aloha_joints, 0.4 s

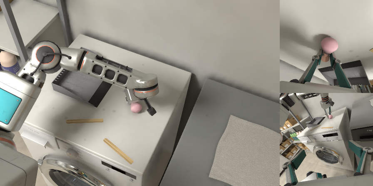R joints 48 45 -20 143 -114 67 -15, 470 -61 917, 22 93 -31, 92 -30 -24, 144. L joints -32 144 49 83 -118 111 -89, 693 440 879, -1 46 -89, -100 0 0, 27. Torso joints 125. Camera 413 -298 1952, 24 56 -79, 94 -35 3
[-0.564, 2.522, 0.847, 1.452, -2.065, 1.935, -1.558, 0.19, 0.840, 0.779, -0.358, 2.504, -1.995, 1.167, -0.264, 1.00, 0.125]

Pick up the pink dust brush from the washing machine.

[-0.566, 2.517, 0.847, 1.463, -2.067, 1.926, -1.549, 0.36, 0.840, 0.779, -0.356, 2.506, -1.995, 1.167, -0.262, 1.00, 0.125]
